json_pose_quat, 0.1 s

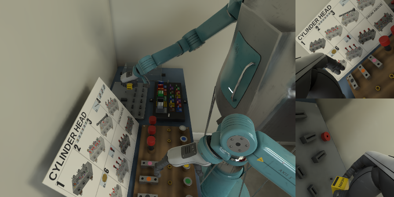R 540 -259 53, 1 -46 -89, 100 2 0, 11, tips 15 29 124, 15 66 125, 7 45 63. L 306 274 147, -3 0 -100, -100 0 3, 96, tips 15 12 123, 21 -106 124, 4 -106 125. Base. Camera 374 547 647, 6 -76 -64, -100 -8 0
{"right": {"position": [0.540, -0.259, 0.053], "rotation": [0.166, 0.680, 0.695, -0.165], "gripper": 0.011, "thumb": [0.015, 0.029, 0.124], "index": [0.015, 0.066, 0.125], "middle": [0.007, 0.045, 0.063]}, "left": {"position": [0.306, 0.274, 0.147], "rotation": [0.010, 0.707, -0.707, -0.010], "gripper": 0.096, "thumb": [0.015, 0.012, 0.123], "index": [0.021, -0.106, 0.124], "middle": [0.004, -0.106, 0.125]}, "base": [0.000, 0.000, 0.000]}

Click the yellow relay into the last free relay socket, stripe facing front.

{"right": {"position": [0.540, -0.260, 0.054], "rotation": [0.107, 0.694, 0.704, -0.110], "gripper": 0.000, "thumb": [0.017, 0.052, 0.116], "index": [0.018, 0.044, 0.117]}}
